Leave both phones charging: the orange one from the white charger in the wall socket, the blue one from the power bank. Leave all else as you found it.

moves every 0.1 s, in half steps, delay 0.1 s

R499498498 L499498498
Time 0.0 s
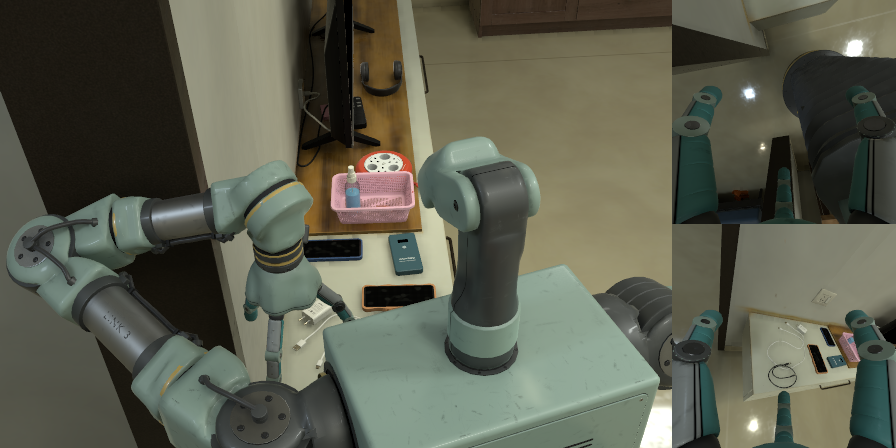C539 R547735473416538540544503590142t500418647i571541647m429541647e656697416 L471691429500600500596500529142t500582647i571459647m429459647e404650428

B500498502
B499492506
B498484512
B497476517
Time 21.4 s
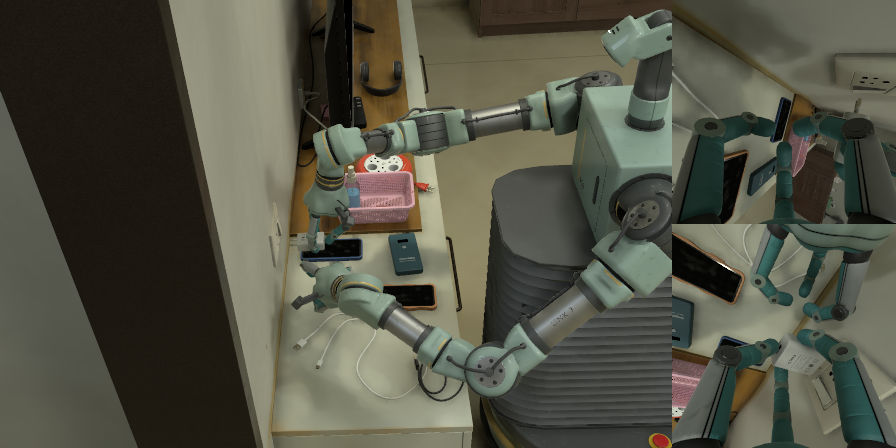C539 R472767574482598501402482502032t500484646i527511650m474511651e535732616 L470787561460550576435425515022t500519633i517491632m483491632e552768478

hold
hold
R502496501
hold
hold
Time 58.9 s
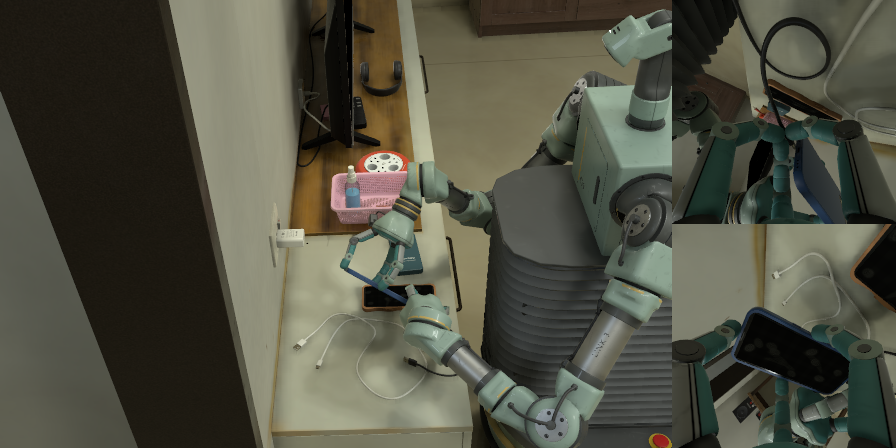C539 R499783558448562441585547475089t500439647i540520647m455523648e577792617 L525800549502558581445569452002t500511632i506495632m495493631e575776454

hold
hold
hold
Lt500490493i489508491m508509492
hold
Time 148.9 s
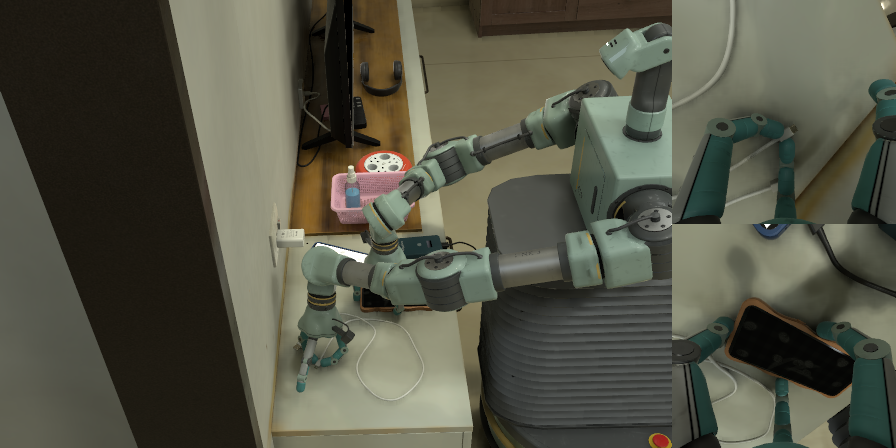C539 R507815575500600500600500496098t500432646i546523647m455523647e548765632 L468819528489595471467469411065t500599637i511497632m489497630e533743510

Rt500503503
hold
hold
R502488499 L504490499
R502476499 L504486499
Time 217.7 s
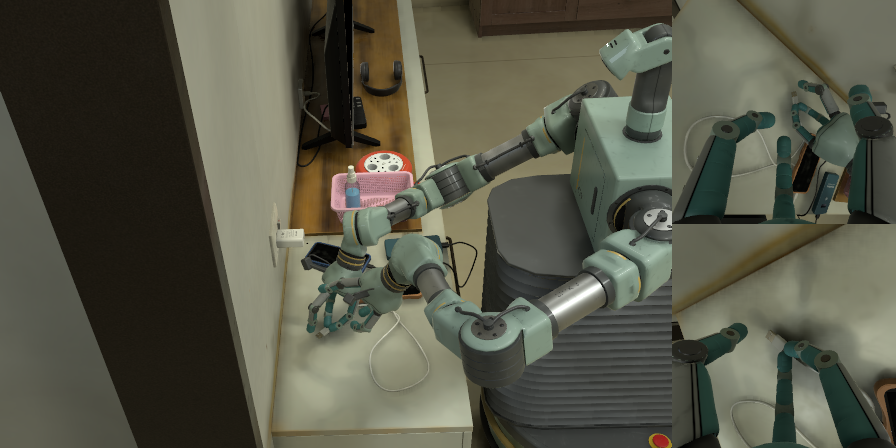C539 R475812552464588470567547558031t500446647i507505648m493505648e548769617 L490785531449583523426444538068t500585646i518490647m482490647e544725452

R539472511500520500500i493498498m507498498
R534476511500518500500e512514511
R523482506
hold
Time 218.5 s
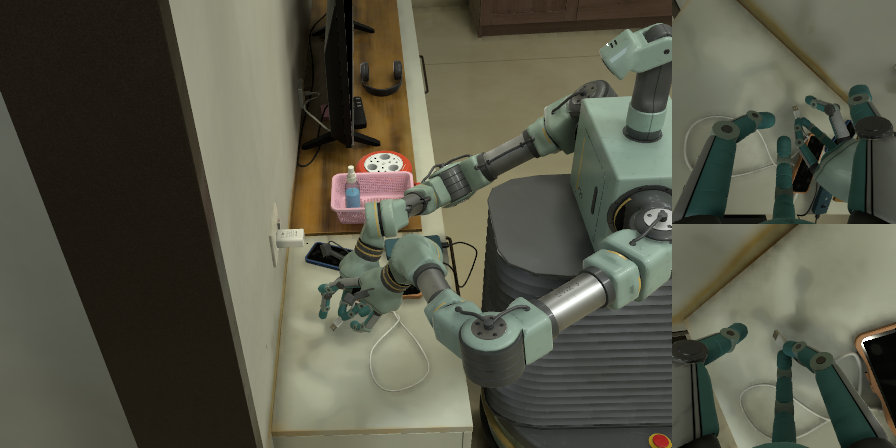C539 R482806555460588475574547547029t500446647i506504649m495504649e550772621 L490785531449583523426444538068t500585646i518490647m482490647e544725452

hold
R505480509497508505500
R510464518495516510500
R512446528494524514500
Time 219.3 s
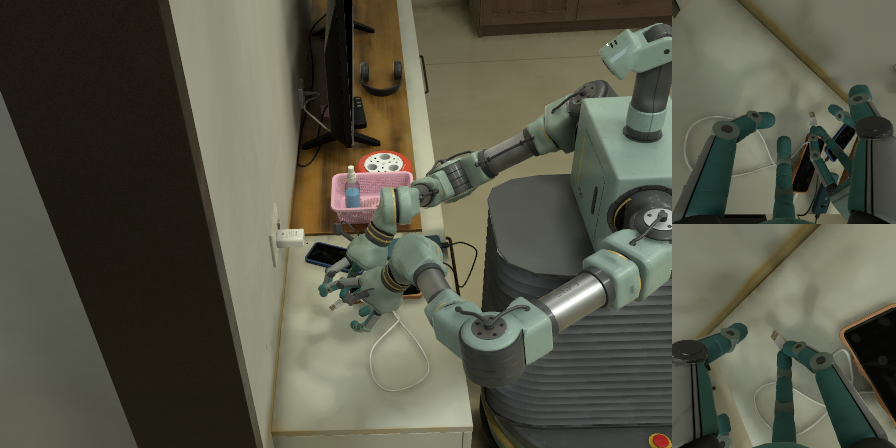C539 R484796560448582478576557533029t500446647i506504649m495504649e552773627 L490784531449583523426444538068t500585646i518490647m482490647e544725452

R505432532495528518500e501500502 L500500550502506501500
R502434529496524516500e497496497 L498500571502508501500
R498434528496524516500 L499500580502510501500
R495436525498522513500 L498500576502508501500
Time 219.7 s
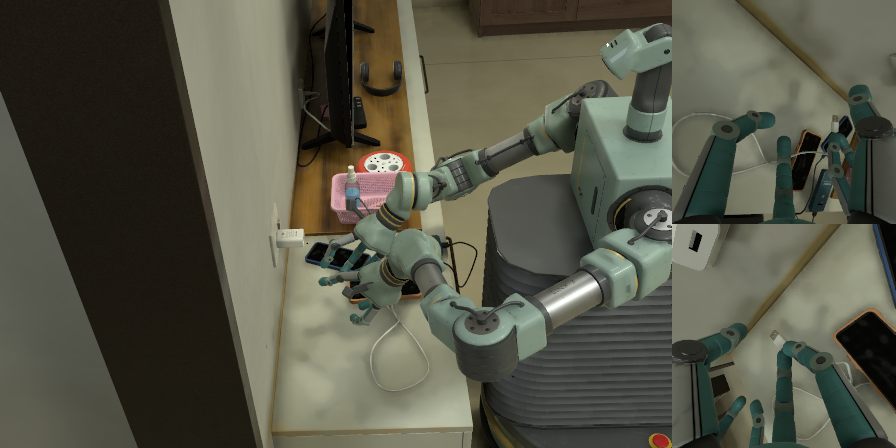C539 R485784566436575485573566518029t500446647i506504649m495504649e552773629 L490785538450583525427444539068t500585646i518490647m482490647e542726457

R494436523498522513500m507498498 L499500565502508501500
R494438523500520513500i494499498 L500500542
R494440523500520513500 L502498520
R496444520500520513500
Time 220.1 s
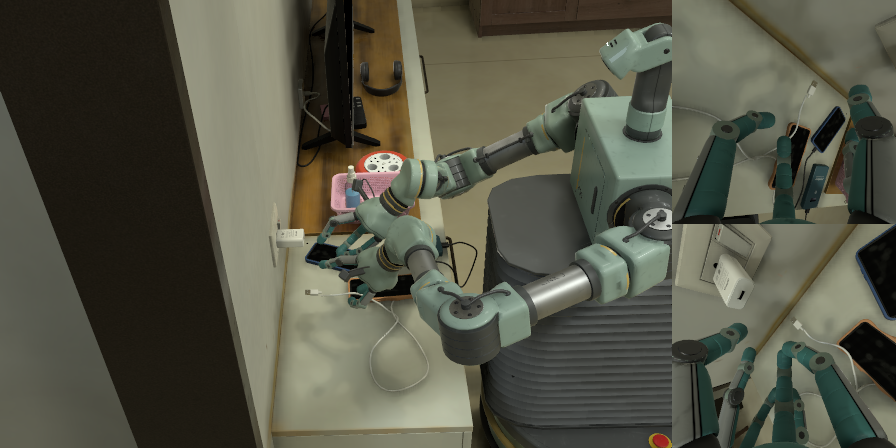C539 R484773571428569493569572507028t500446647i505503649m495503650e550771627 L490785550451582529429443542068t500585646i518490647m482490647e538727466

R497448518499518511500
R497464511
R500482506
hold
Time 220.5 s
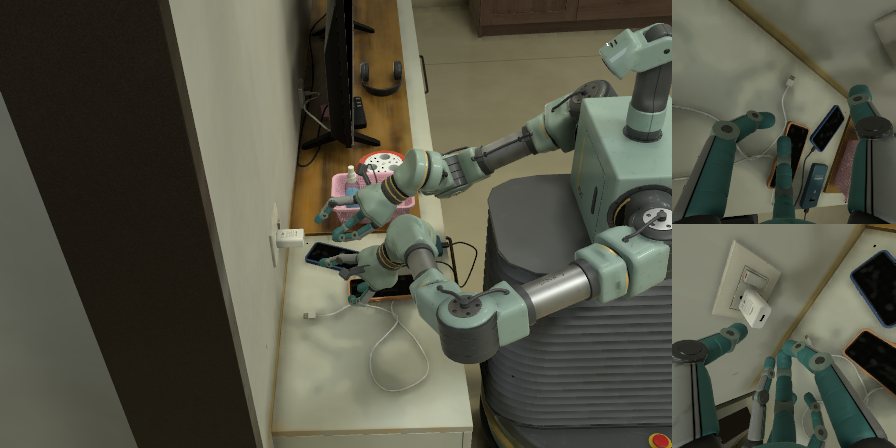C539 R482764574424565501565576500029t500446647i506504650m494503650e548768625 L490785550450582529429443542068t500585646i518490647m482490647e537728466

hold
hold
hold
hold
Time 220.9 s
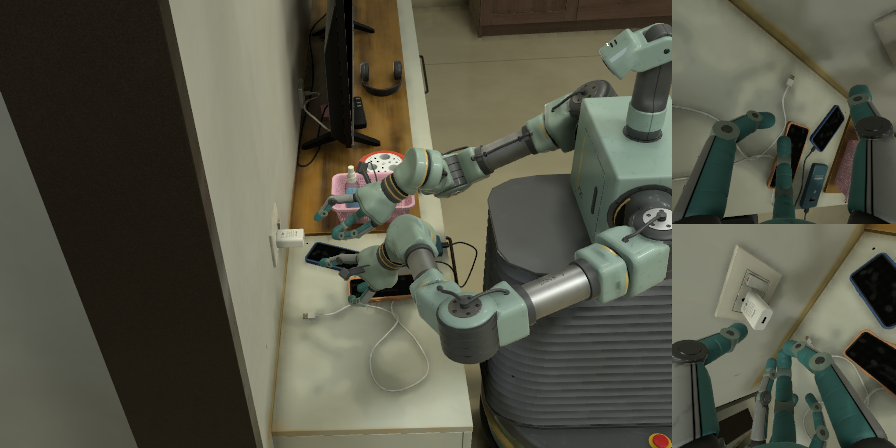C539 R482764574424565501565576499029t500446647i506504650m494503650e548768625 L490785550450582529429443542068t500585646i518490647m482490647e537728466

hold
hold
hold
hold
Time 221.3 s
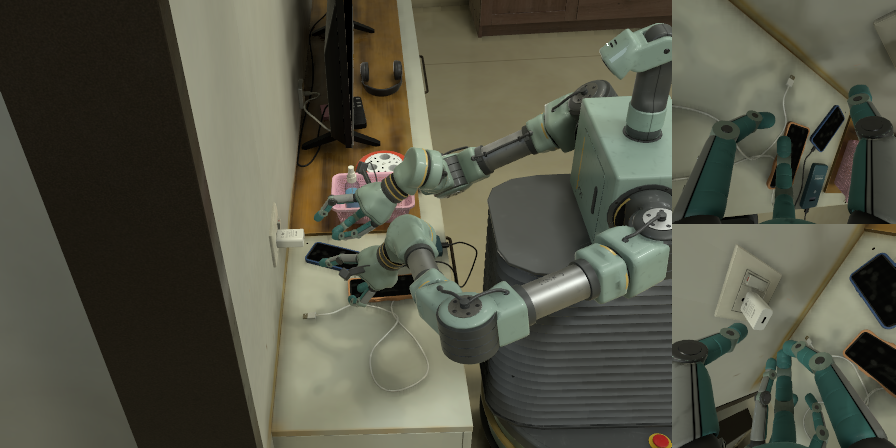C539 R482764574424565501565576499029t500446647i506504650m494503650e548768625 L490785550450582529429443542068t500585646i518490647m482490647e537728466

hold
hold
hold
Lt500498500i498500500m501501500
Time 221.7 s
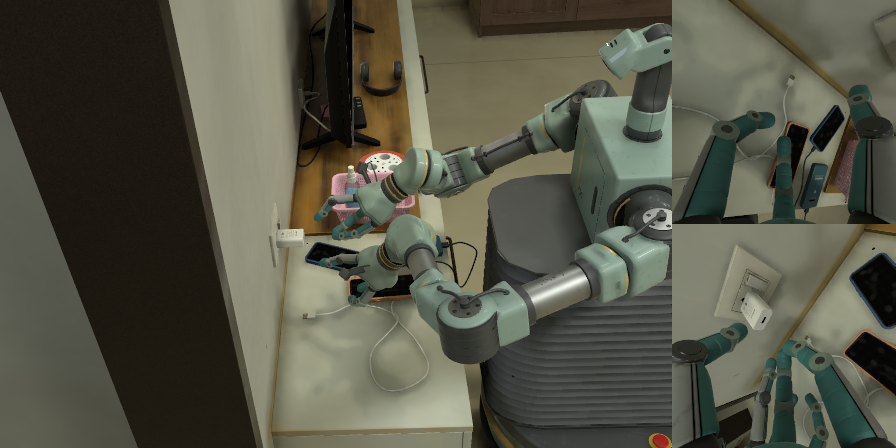C539 R482764574424565501565576499029t500446647i506504650m494503650e548768625 L490785550450582529429443542068t500585646i518490647m482490647e537728466

Lt500493501
Lt500492501
Lt500490501
Lt500488500
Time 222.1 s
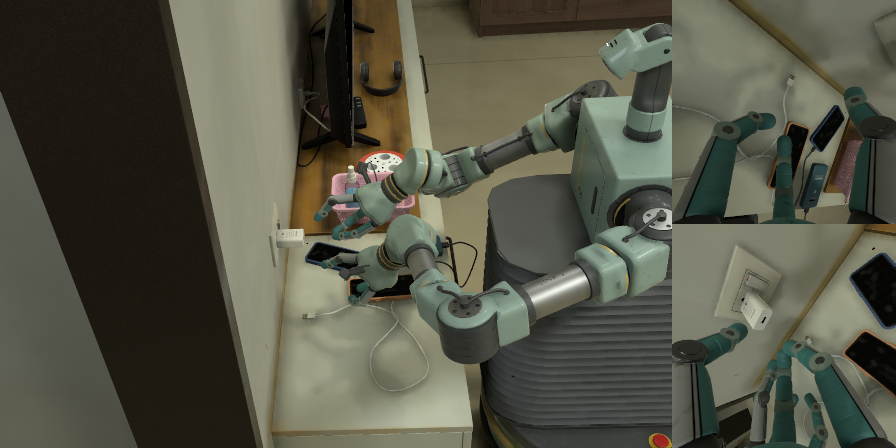C539 R482764574424565501565576499029t500446647i506504650m494503650e548768625 L490785550450582529429443542062t500579647i516490647m483490647e537728466

Lt500487500
Lt500486499
hold
hold
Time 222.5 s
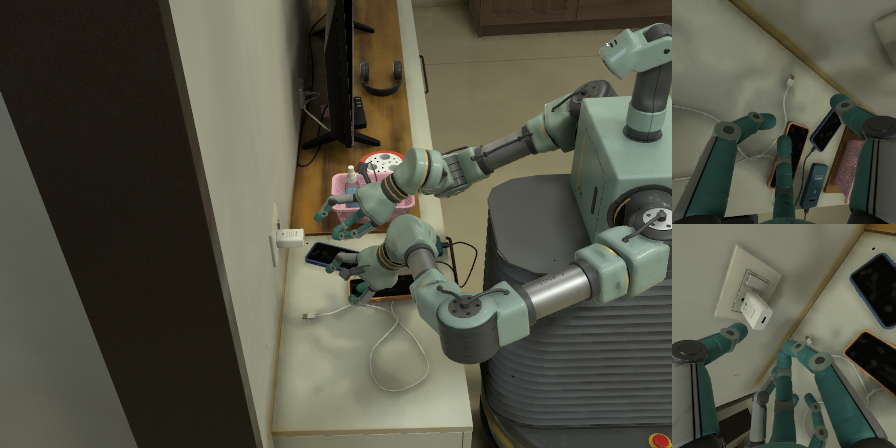C539 R482764574424565501565576499029t500446647i506504650m494503650e548768625 L490785550450582529429443542052t500563647i516490647m483490647e537728466

hold
hold
R500504515493498498500
R499512532488494495500 L498500501
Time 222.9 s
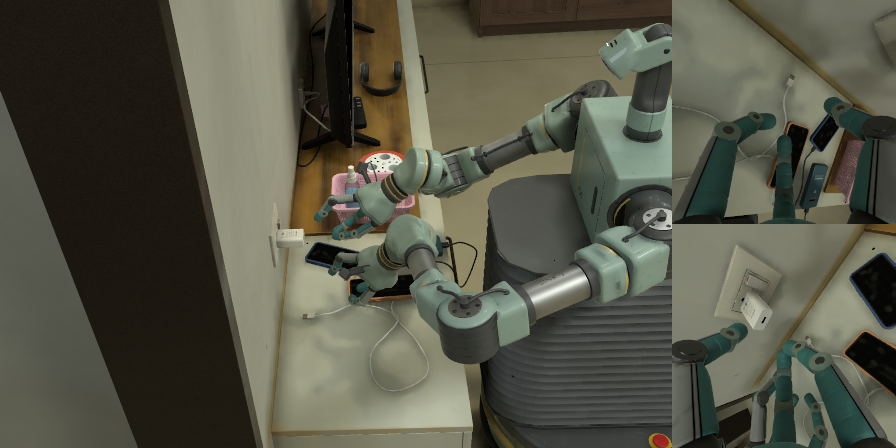C539 R482764574424565501565576499029t500446647i506504650m494503650e548768625 L490785550450582529429443542048t500558647i516490647m483490647e537728466

R497522551481492491500e527512569 L486518508
R496528562476488488500e535514581 L472540517
R496532570471488486500e545516587 L452566527501494502500
R495534575468486484500e549516588 L439578535501486502500
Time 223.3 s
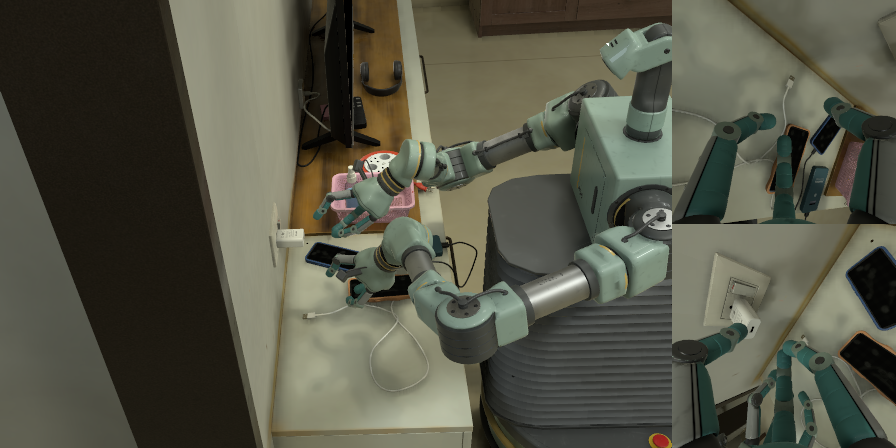C539 R482768581427568491568573495029t500446647i506503650m494503650e552770635 L487788552451582529429443542048t500558647i516490647m483490647e537730468

R497532572471486486500e550514577 L441572539502474506500
R495528566473488487500 L447556539502464508500
R497522553478490490500 L457542536502458508500
R497516540483492493500 L460534533504458507500e490526586
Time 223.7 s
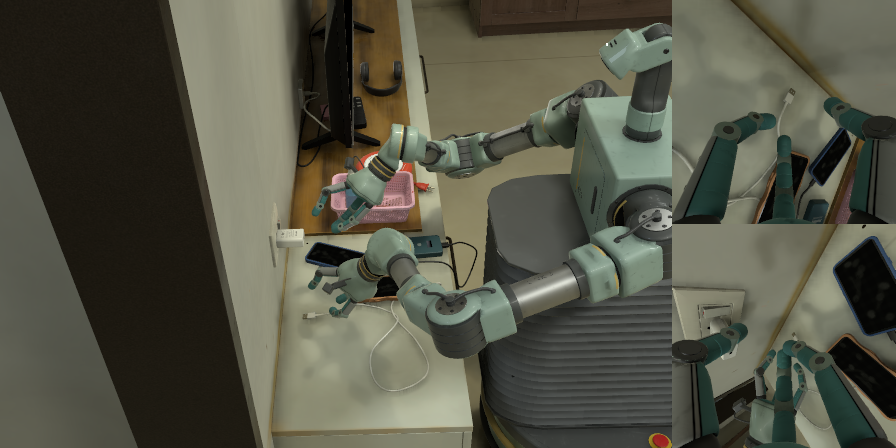C539 R481774593435571473575565489029t500446647i506503650m494503650e560772649 L477801558446581523426441532048t500558647i516490647m483491647e535739480

R499508523 L468528526502464508500e492514578
R501504510 L475520520502472506500e496508562
L486510510501484504500e497504539
hold
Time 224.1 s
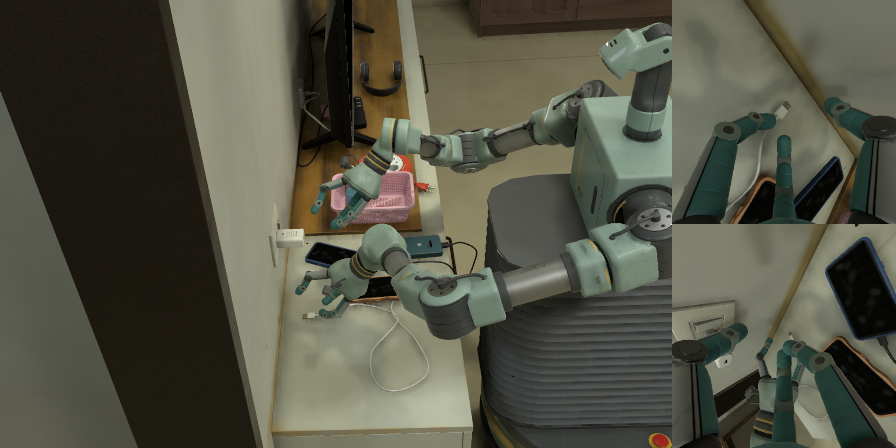C539 R480777599438571465578561487029t500446647i506503650m494503650e564773654 L470807563439578511423438514048t500558647i516490647m483491647e533743494

hold
hold
L502496499
hold
R501496498
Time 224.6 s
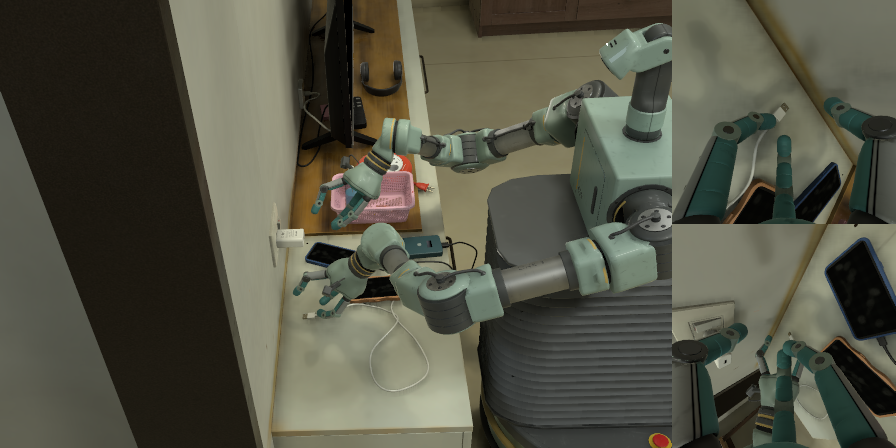C539 R480777599438571466578561487029t500446647i506503650m494503650e564773654 L469808563438578509423437511048t500558647i516490647m483491647e533742496

R501496496 L501494498
hold
hold
hold
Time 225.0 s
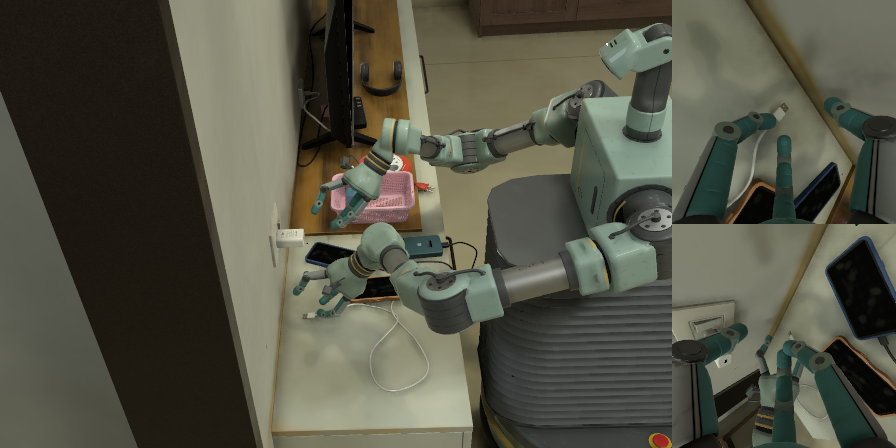C539 R480777598438571466578561487029t500446647i506503650m494503650e564773654 L469808563438578509423437511048t500558647i516490647m483491647e533742495

L496510499499498498500e500500513
L491524498e499500519
L491530498499498498500e500502521
L496526499e501504516
L499520498e500506515
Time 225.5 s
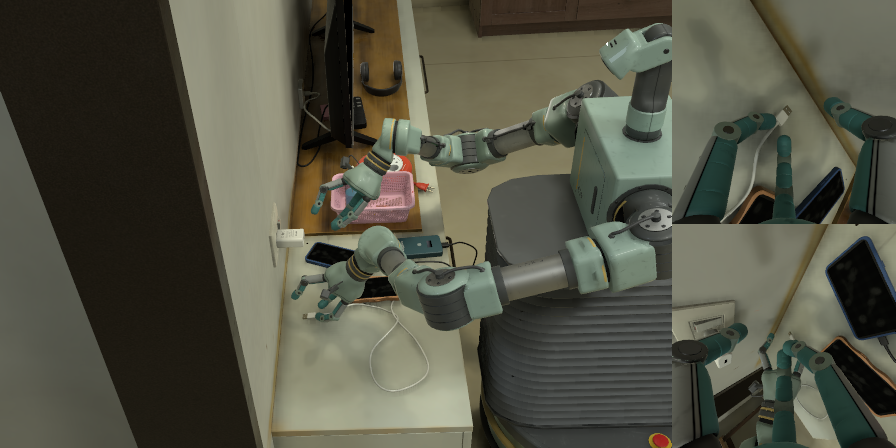C539 R480777598438571466578561487029t500446647i506503650m494503650e564773654 L468811563439579508422438511048t500558647i516490647m483491647e533742498

L501514498e500500508
hold
L502500499
Li501500500
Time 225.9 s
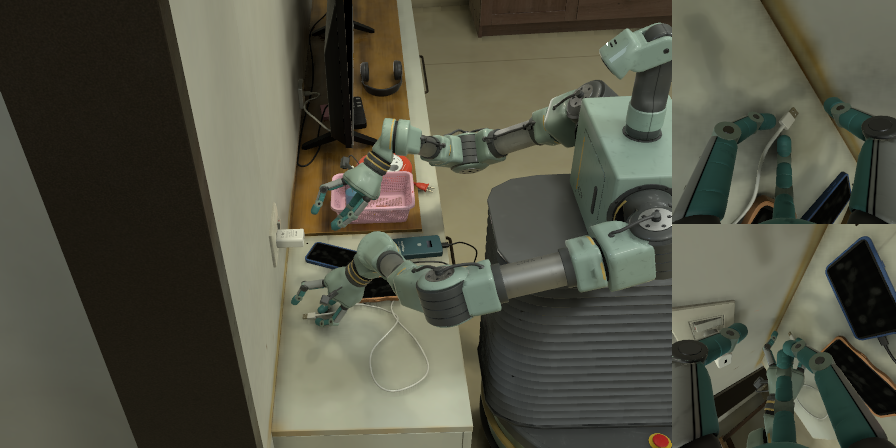C539 R480777598438571466578561487029t500446647i506503650m494503650e564773654 L468814563439579508422438511048t500558647i516490647m483491647e533742499

hold
Li501500500
Li494504501m506503501
Li493504500m506503500
Li492504499m507504499
Li491505497m509505497
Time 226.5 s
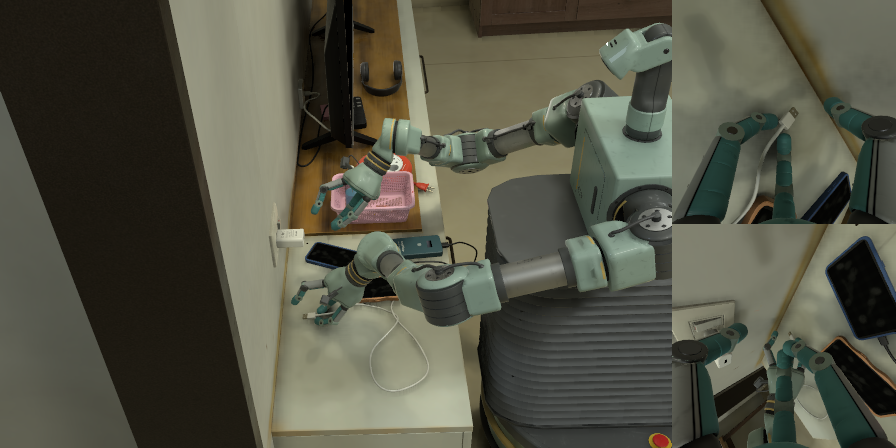C539 R480777598438571466578561487029t500446647i506503650m494503650e564773654 L468815563439579508422438511043t500558647i513493648m486492647e533742499

Li493504497m508505497
hold
Li491503495m510504496
Li487503494m511503495
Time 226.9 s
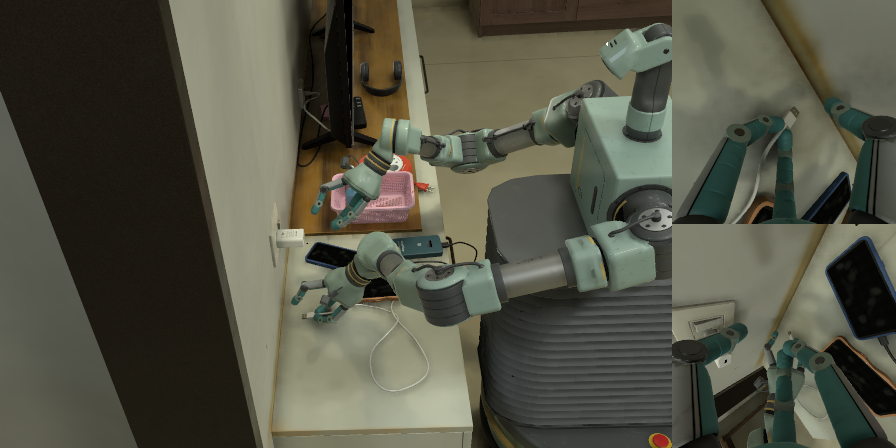C539 R480777598438571466578561487029t500446647i506503650m494503650e564773654 L468815563439579508422438511035t500558647i509497646m491497646e533742499

Li486502493m512502494
Li484500492m514502493
Li483499492m515501492
Li483498492m516500492
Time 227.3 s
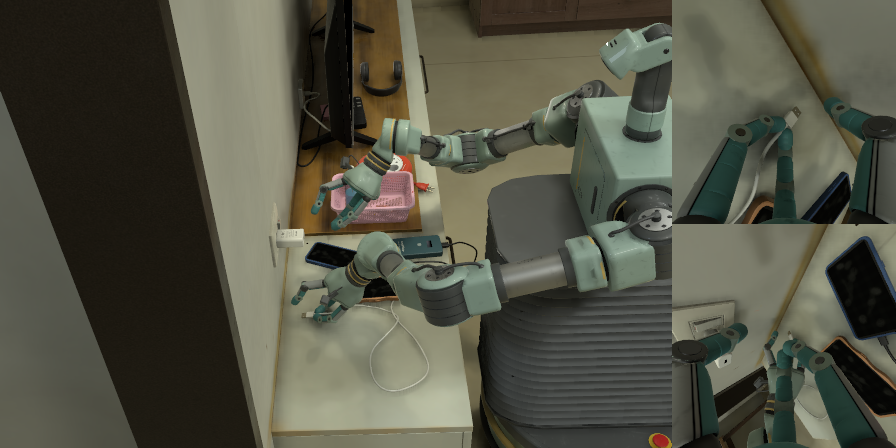C539 R480777598438571466578561487029t500446647i506503650m494503650e564773654 L468815563439579508422438511033t500558647i508498646m493498646e533742499

hold
hold
L504484499e496482501
L510470499e492464500
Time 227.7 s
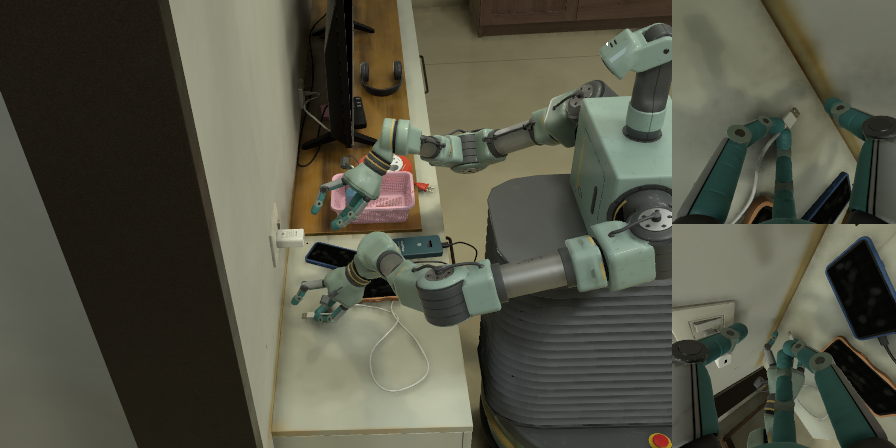C539 R480777598438571466578561487029t500446647i506503650m494503650e564773654 L468815563439579508422438511034t500558647i507496646m493496646e533742499

L520452504500498500500
L531444507498494499500
L544434514496492499500e491442513
L551430518494492500500e491426526
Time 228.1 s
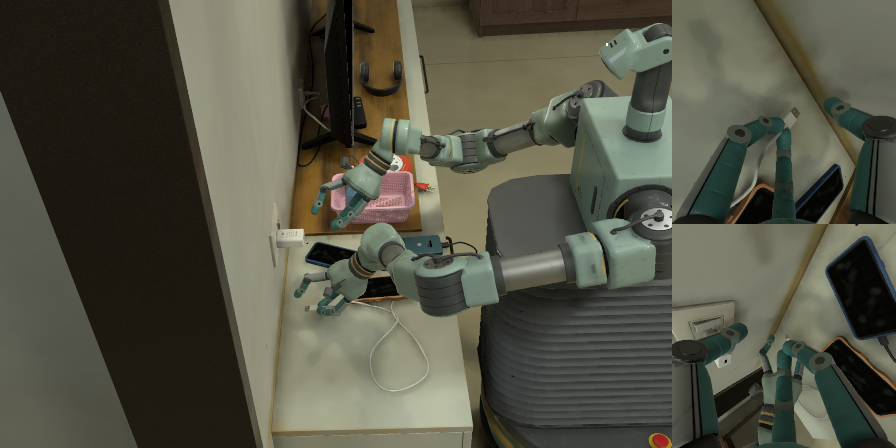C539 R480777598438571466578561487029t500446647i506503650m494503650e564773654 L471808563439579507422438510034t500558647i507496646m493496646e531734499

R502496499 L552426520494490500500e493422533
L549426519494490500500e496428535
L539422520494490500500e501432531
L531422520493492498500
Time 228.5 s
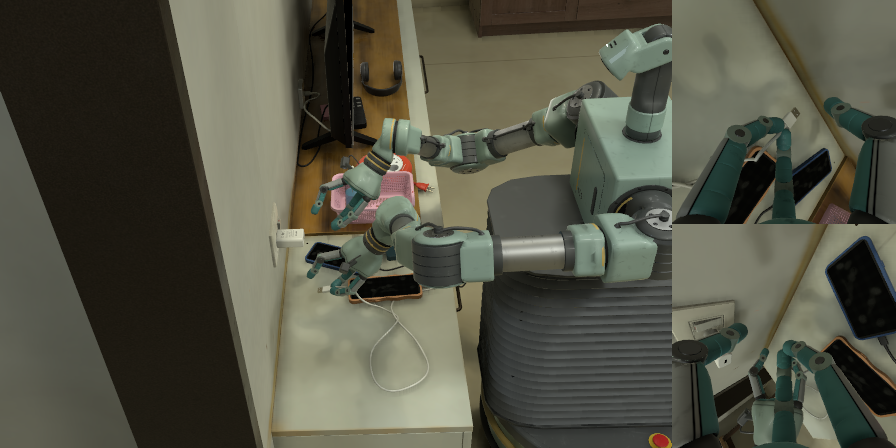C539 R480777598438571465578561487029t500446647i506503650m494503650e564773654 L479796567438579501422438508034t500558647i507496646m493496646e530721503

R501498498 L519420521493492498500
L511420522493494496500
L504418522493494496500
L500420521493494496500
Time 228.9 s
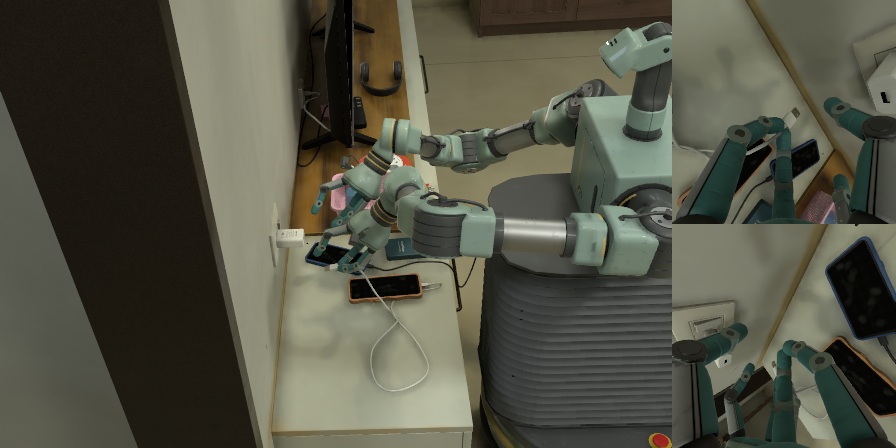C539 R480777598438571466578561487029t500446647i506503650m494503650e564773654 L483782570439579495421440506034t500558647i507496646m493496646e531710509

L493426519492494494500
L484436515491494492500
L479446513493494492500
L476458509495496491500
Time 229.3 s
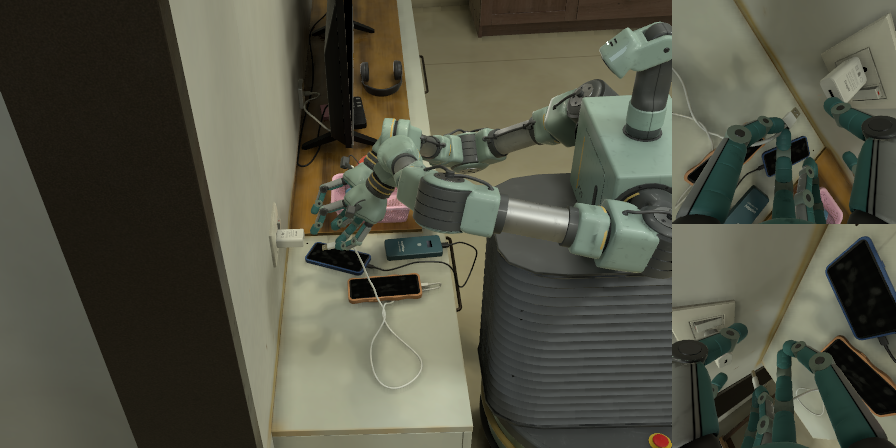C539 R480777598438571466578561487029t500446647i506503650m494503650e564772654 L482770574443581489418443507034t500558647i507496646m493496646e533701515

L485472507
hold
hold
hold
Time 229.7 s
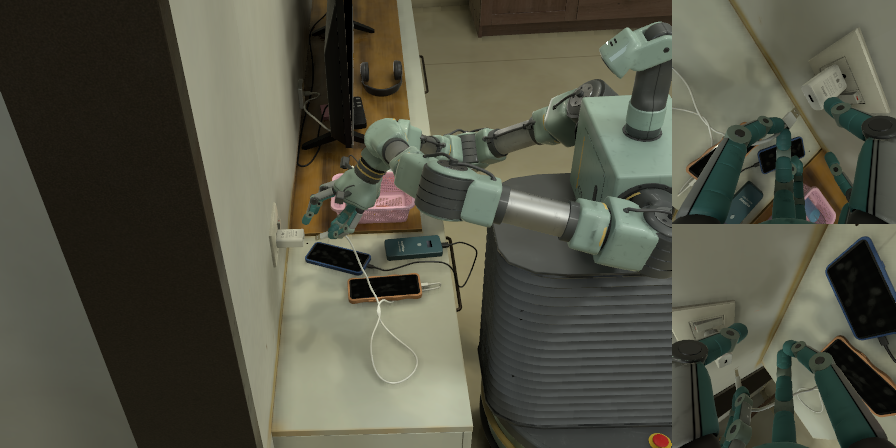C539 R480777598438571466578561487029t500446647i506503650m494503650e564772654 L479765575446583486416447506034t500558647i507496646m493496646e534699519

L501498498
hold
L499498496
L499500496
hold
L501498498
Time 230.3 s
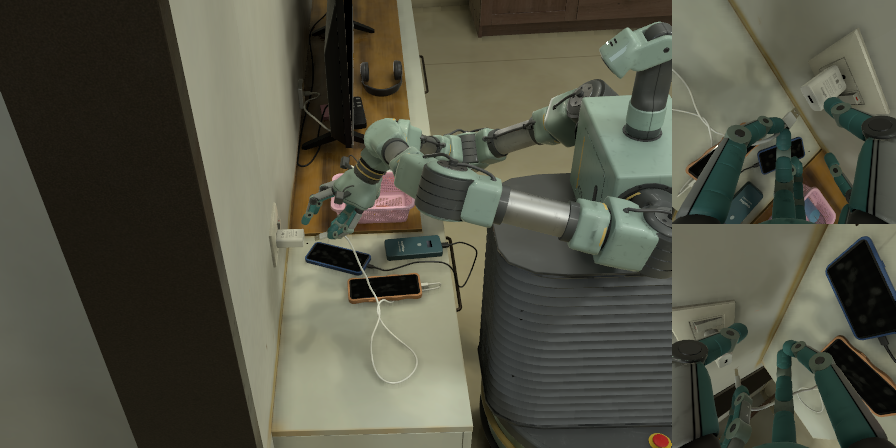C539 R480777598438571465578561487029t500446647i506503650m494503650e564772654 L479765575446583486416446506034t500558647i507496646m493496646e534699519

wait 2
L501498498498500509500
L499502496499502519500
L498504494498504530500
L498506492498506536500
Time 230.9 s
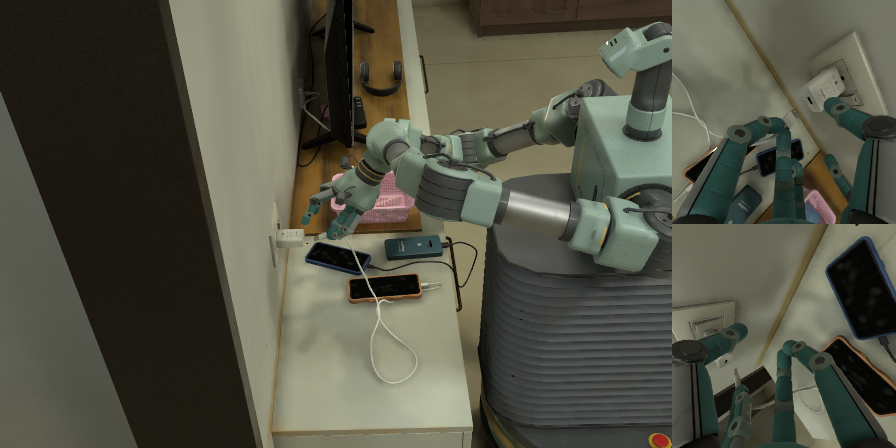C539 R480777598438571466578561487029t500446647i506503650m494503650e564772654 L478765575442580485418443507034t500558647i507496646m493496646e534699519

L498506494499506538500
L497506497498506534500
L493504498499504525500
L489502497499502517500
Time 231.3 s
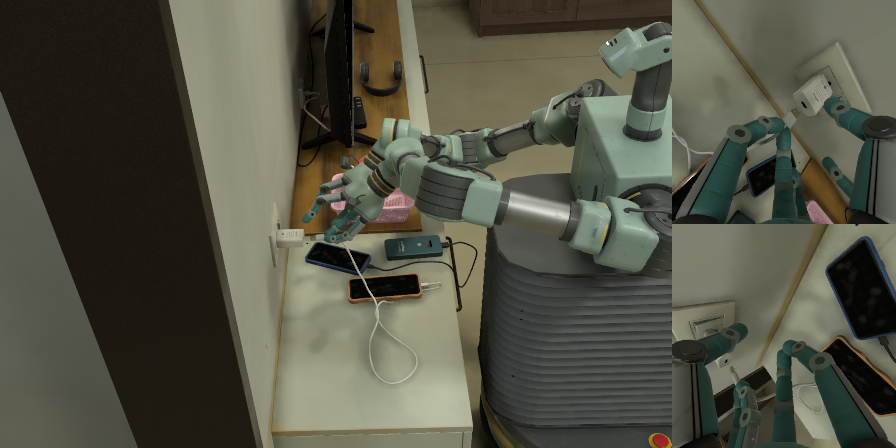C539 R480777598438571466578561487029t500446647i506503650m494503650e564772654 L477766574426566487433427510034t500558647i507496646m493496646e534699518

L491500497
L495498497
hold
hold
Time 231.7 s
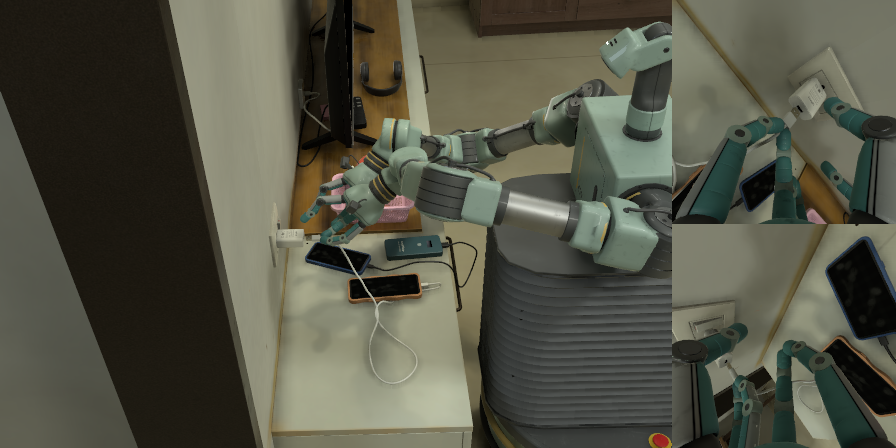C539 R480777598438571466578561487029t500446647i506503650m494503650e564772654 L475767574421560487439422511034t500558647i507496646m493496646e534700519

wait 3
L502496499
hold
hold
L500494500498500501500
L496494501
L496496501
hold
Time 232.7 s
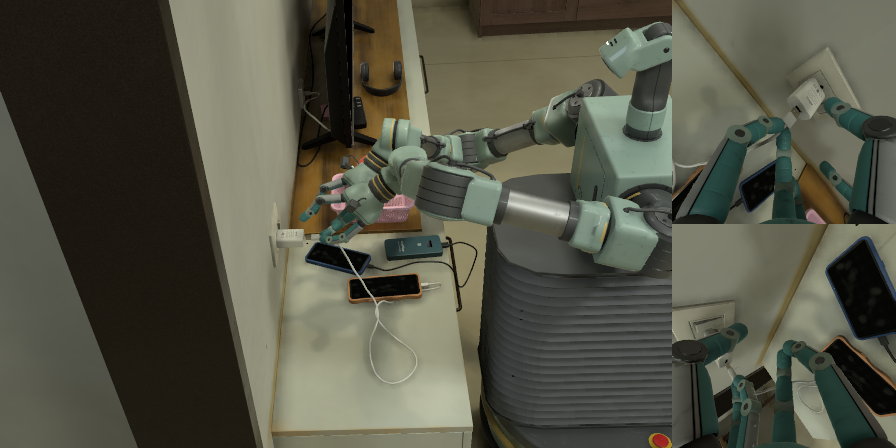C539 R480777598438571466578561487029t500446647i506503650m494503650e564772654 L475766574421560487439422512034t500558647i507496646m493496646e534700520

L500498500
hold
hold
hold
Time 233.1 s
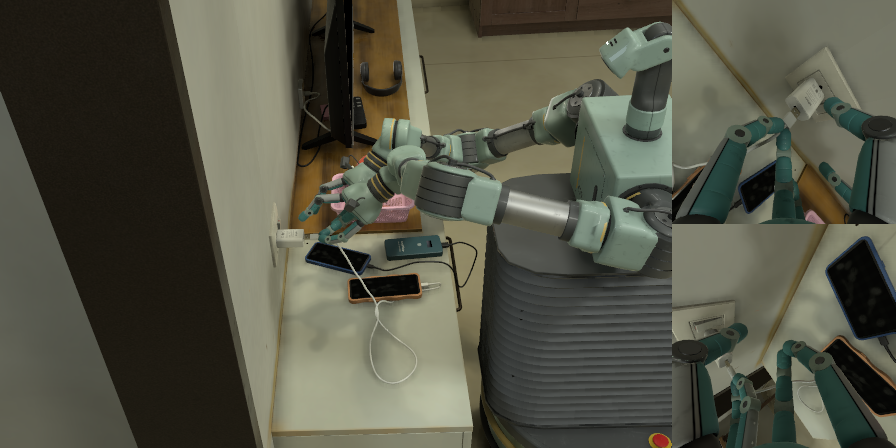C539 R480777598438571466578561487029t500446647i506503650m494503650e564772654 L474766574421560487439422512034t500558647i507496646m493496646e534700520

L499496498
L497498497
hold
hold
L501496498
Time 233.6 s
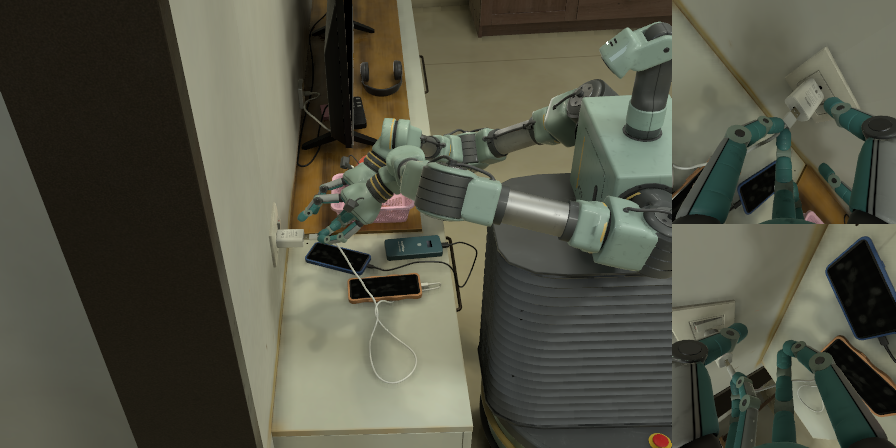C539 R480777598438571466578561487029t500446647i506503650m494503650e564772654 L474766574421560487439422512034t500558647i507496646m493495646e534700520

hold
hold
hold
L503498497
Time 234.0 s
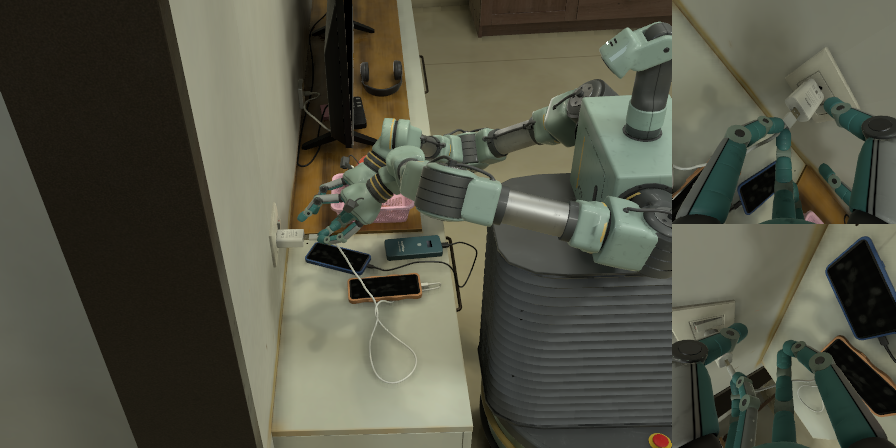C539 R480777598438571466578561487029t500446647i506503650m494503650e564772654 L474766574421560487439422512034t500558647i507496646m493495646e534700520

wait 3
L501498498
hold
L499498496
hold
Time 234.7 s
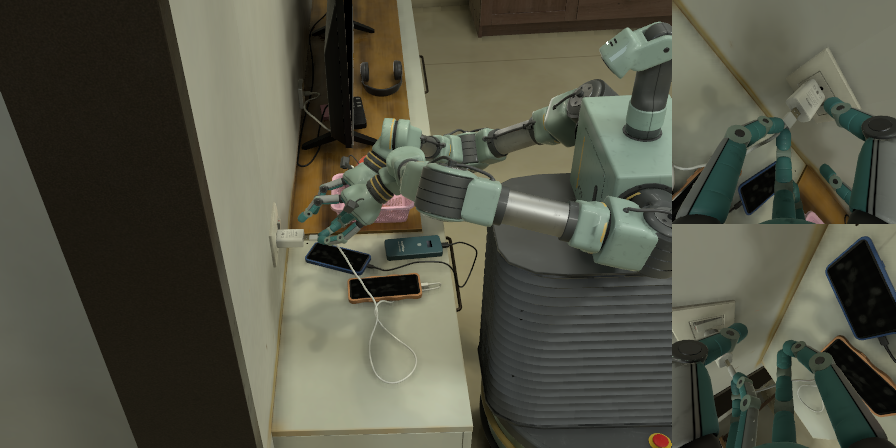C539 R480777598438571466578561487029t500446647i506503650m494503650e564772654 L474767574421560487439422512034t500558647i507496646m493495646e534700520

hold
L499496498
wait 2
Li494504496m506505496
L502496499i491507494m509507494
